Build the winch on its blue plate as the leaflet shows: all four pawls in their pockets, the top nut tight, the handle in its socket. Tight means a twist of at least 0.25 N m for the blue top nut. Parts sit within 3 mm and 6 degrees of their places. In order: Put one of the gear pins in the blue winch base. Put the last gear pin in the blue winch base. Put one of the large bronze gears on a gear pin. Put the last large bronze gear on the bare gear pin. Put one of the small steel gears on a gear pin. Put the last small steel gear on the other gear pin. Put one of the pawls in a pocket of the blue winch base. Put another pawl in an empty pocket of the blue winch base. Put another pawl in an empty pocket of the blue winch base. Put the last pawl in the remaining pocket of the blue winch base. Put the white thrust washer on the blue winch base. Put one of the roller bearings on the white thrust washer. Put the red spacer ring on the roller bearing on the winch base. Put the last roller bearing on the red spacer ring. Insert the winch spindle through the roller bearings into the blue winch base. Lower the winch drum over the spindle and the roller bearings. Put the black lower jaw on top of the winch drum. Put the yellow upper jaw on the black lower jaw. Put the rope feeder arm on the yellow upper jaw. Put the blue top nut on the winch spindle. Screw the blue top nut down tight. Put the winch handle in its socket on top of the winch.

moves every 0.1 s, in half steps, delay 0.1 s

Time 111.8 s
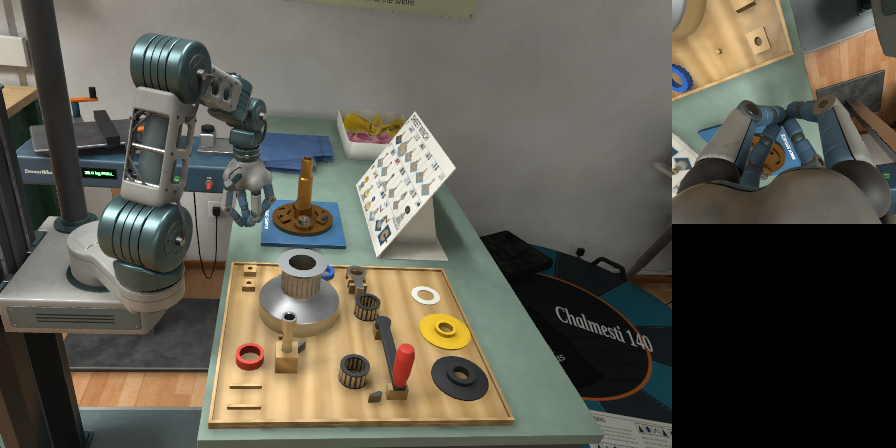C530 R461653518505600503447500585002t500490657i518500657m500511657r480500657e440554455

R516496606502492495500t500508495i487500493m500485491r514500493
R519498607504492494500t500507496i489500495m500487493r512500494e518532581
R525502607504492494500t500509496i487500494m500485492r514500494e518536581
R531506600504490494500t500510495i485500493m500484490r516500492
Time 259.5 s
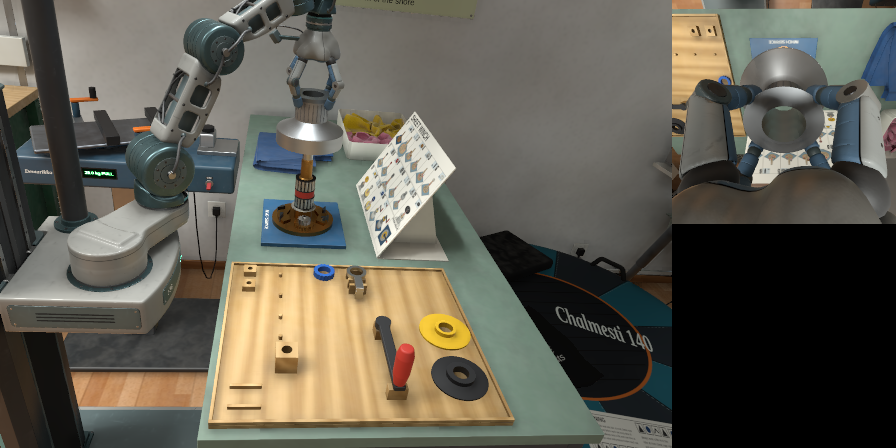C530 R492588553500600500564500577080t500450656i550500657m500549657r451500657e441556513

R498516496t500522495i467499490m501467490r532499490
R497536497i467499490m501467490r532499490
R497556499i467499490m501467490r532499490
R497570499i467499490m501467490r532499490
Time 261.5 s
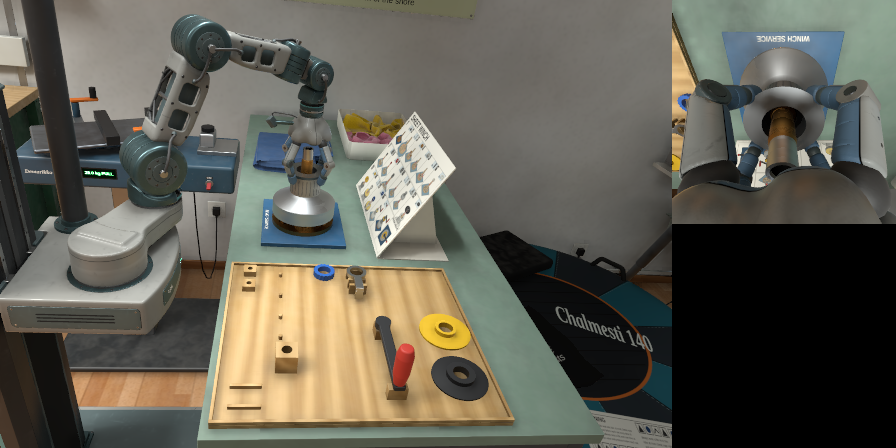C530 R492640553500600500564500577080t500450656i550500657m500549656r451500657e435555512

Ri467498490m502467490r532498490
R499494498i467498490m502467490r532498490
R499492498i466498490m502467490r532498490
Ri466498490m502467490r532498490
Ri467498490m502467490r532498490
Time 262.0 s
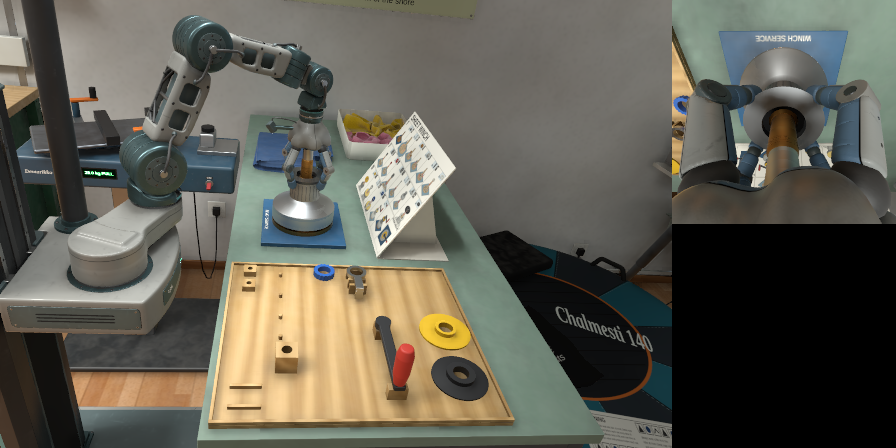C530 R492642553500600500564500577080t500450656i550500657m500549657r451500657e436555512

Ri467498490m502467490r532498490
R499492498i467498490m502467490r532498490
R499494498i466498490m502467490r532498490
Ri466498490m502467490r532498490
Ri466498490m502467490r532498490
Ri467498490m502467490r532498490
Ri467498490m502467490r532498490
R499498498t500516497i474498493m502474493r525498493
Rt500506500i491499499m501491499r509499499
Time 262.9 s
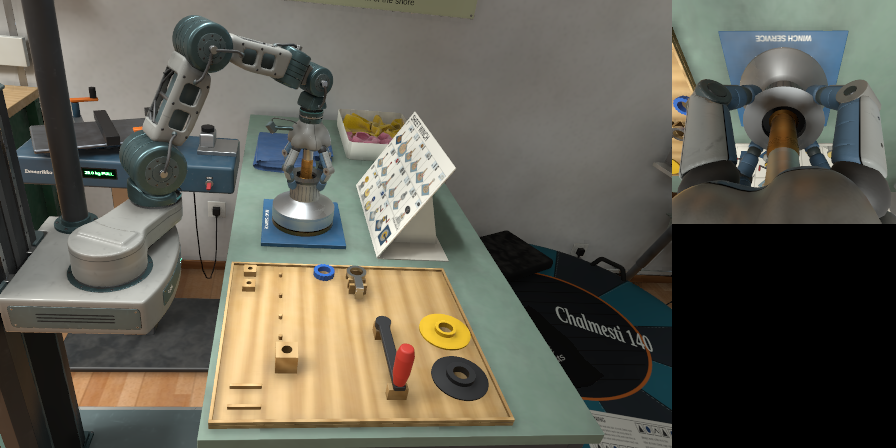C530 R492642553500600500564500577080t500450656i550500657m500549657r451500657e436555512

Rt500499500i501500500m500501500r499500500
Rt500497500i503500500m500503500r497500500
Rt500496500i504500500m500504500r496500500
Rt500484500i516500500m500517500r483500500
Rt500482500i518500500m500519500r481500500
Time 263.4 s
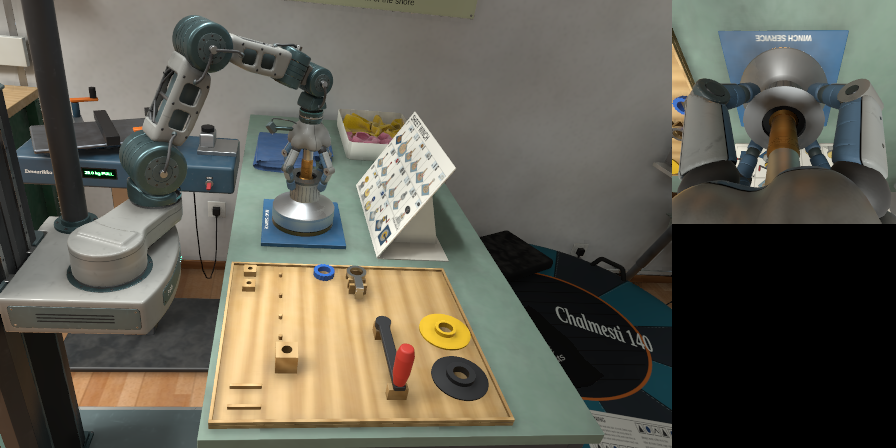C530 R492642552500600500564500577088t500446657i554500657m500553657r447500657e436555512

Rt500488500i514500500m500514500r486500500
Rt500498500i504500500m500504500r496500500
Rr501500500
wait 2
Rr501500500
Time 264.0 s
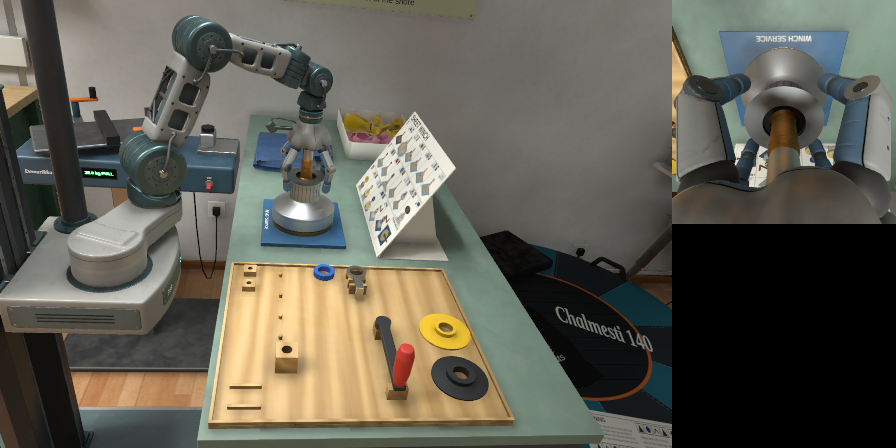C530 R492642552500600500564500577117t500432657i568500657m500568657r432500657e436555512

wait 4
R500500500
hold
hold
R500474500
R500444500
R499420498m500499500
R499410498
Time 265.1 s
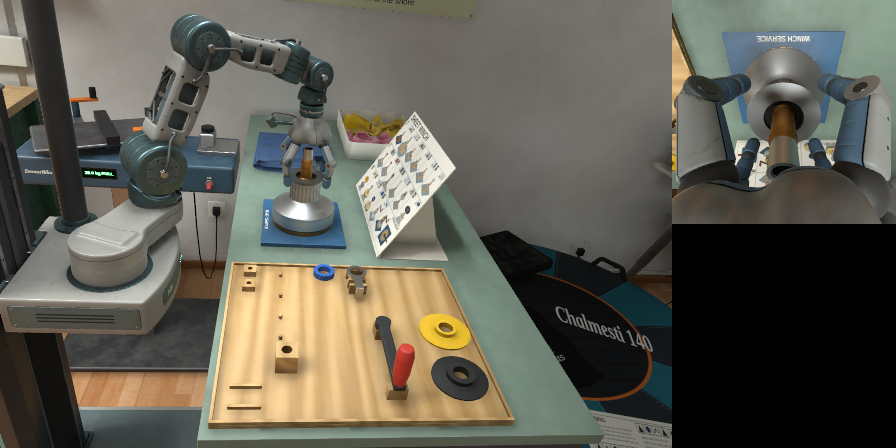C530 R492637552500600500564500577117t500432657i568500657m500568657r432500657e435554511

R502406499
R504408494t500506500i495500500m500494500r505500500e503498497
R517422473e509500492
R530440450t500511500i489500500m500489500r511500500e520498480
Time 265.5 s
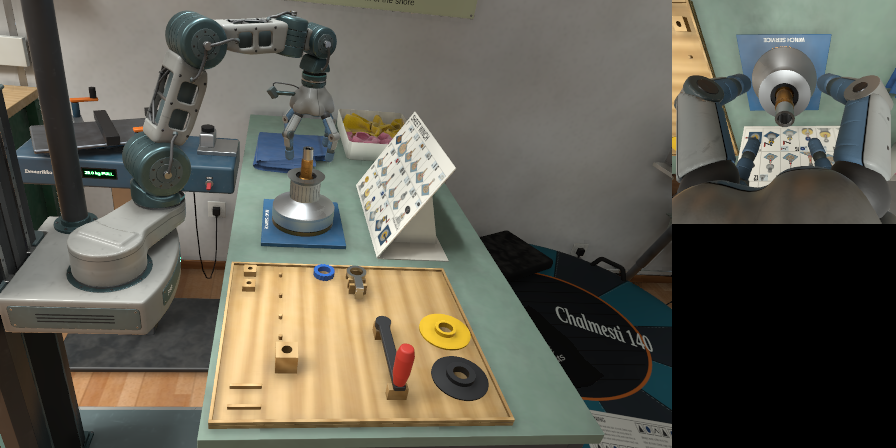C530 R492615551501600500564499577111t500435657i566500657m500565657r434500657e434553509

R549466424t500503500i495500500m500495500r505500500e527496473
R561490405t500509499i485500499m500485499r515500499e525500473
R563506400t500509500i492500500m500491500r508500500e527506482
R561512401t500504500i495500500m500495500r505500500e531512486
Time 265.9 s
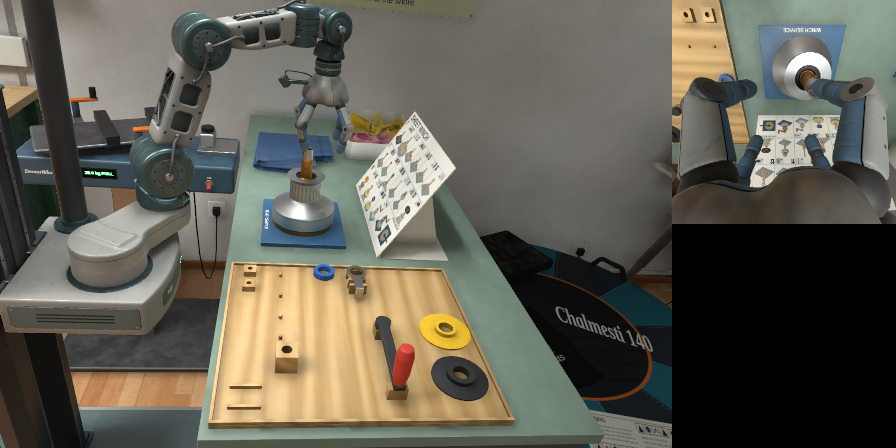C530 R503610535500600500564500577091t500444657i555500657m500554657r445500657e439553503

R563516400t500512499i485500498m500485498r515500498e537518484
R563518400t500509500i490500500m500490500r510500500
R563520400t500511500i489500500m500489500r512500500
R563520400t500510501i490500501m500490501r510500501
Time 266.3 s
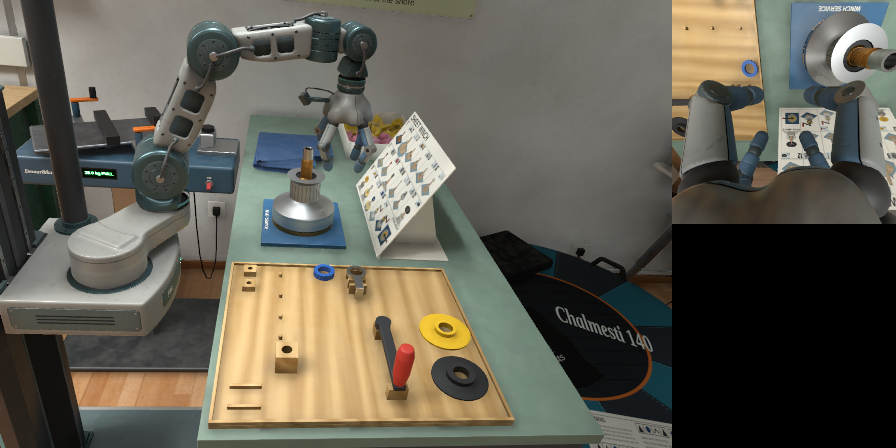C530 R515613515500600500564500577067t500456657i543500657m500542656r457500657e447556498

R564520402t500510501i489500501m500490501r511500501
R564520402t500505500i495500500m500496500r504500500
R564520402t500507498i488500497m500489497r512500497
R563522400t500504500i496500500m500497500r503500500
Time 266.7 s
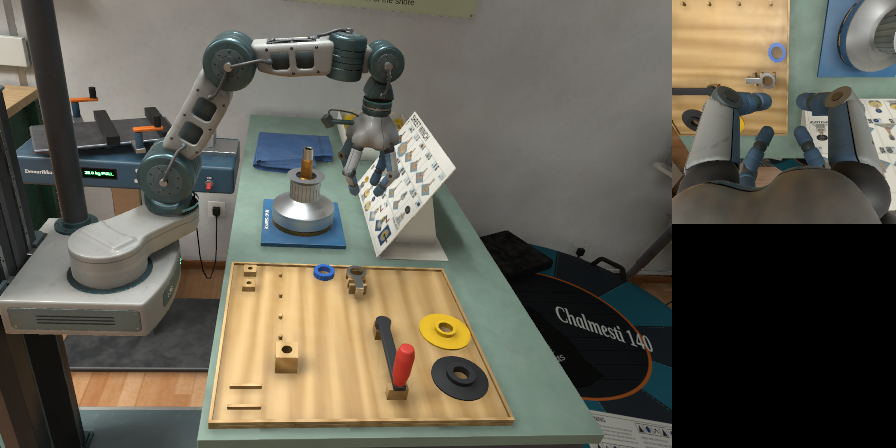C530 R529618494500600500564500577049t500466657i534500657m500534657r466500657e458559489

R562526403t500507498i489500497m500490497r511500497
R560528404t500513495i481500492m500481492r519500492
R560532404t500502499i497500499m500497499r503500499
R561536405t500496502i507500503m500507503r493500503
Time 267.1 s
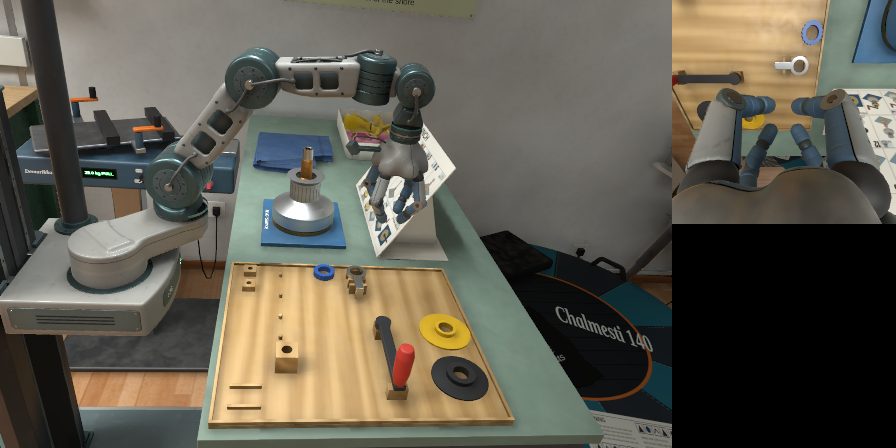C530 R541623473500600500564500577024t500477654i519500653m500519653r481500653e472564479

R559542406t500492504
R558548409
R556554410
R555558412
